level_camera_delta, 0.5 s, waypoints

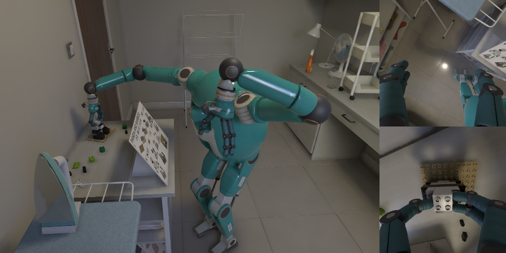R -578 780 1413, -1 100 -2, 22 2 97, 30, tips 0 -24 128, 12 24 130, -12 24 129. L 76 466 725, -19 97 -12, -55 0 84, 126, tips 0 75 145, 12 -74 147, -12 -74 147. Base. Camera 1618, 0 49 87, 100 1 0

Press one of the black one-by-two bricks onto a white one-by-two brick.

R509483501500499500507t500496501i500503500m500503501 L500500500 B500500500
